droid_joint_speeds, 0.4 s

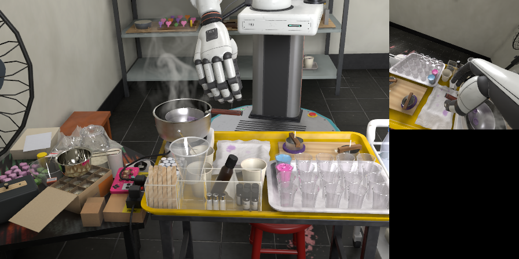R joints 12 36 109 75 30 -96, 677 5 222, -4 30 -95, 99 13 -1, 59, tips 22 27 177, 30 107 178, 6 107 178, -18 108 173, -39 111 155. Torso joints 418. Base. Camera 1780 273 661, -84 -31 -44, -32 95 -5

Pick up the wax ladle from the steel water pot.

[0.00, 0.06, -0.01, 0.11, 0.00, -0.13, 0.56, 0.000, 0.000, 0.000, 0.000, 0.000, 0.000, 0.000, 0.000, 0.000, 0.000, 0.000, 0.000, 0.000, 0.000, 0.000, 0.000, 0.000, 0.000, 0.000]
